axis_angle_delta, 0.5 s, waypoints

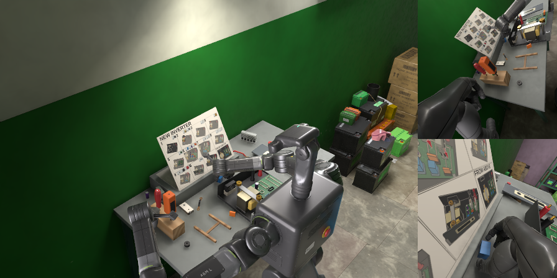R 603 -250 28, 34 3 -94, 8 -100 0, 26, tips 15 19 125, 15 75 126, 6 44 74, -10 40 66, -21 39 60. L 367 342 273, 0 0 -100, -70 71 0, 27, tips 16 -18 107, 16 -76 107, 6 -43 74, -10 -40 66, -21 -39 60. Base. Camera -477 882 1375, 59 -57 -57, -70 -71 -1

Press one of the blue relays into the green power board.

right position: 0.0 0.0 0.0; gripper: 0.0; thumb: 0.0 1.1 0.0; index: 0.0 -1.2 0.0; middle: 0.0 0.0 0.0; little: 0.0 0.0 0.0
left position: 0.0 0.0 0.0; index: 0.1 -0.1 0.0; middle: 0.0 0.0 -0.1; ring: 0.0 0.0 0.0; little: 0.0 0.0 0.0
base: 0.0 0.0 0.0
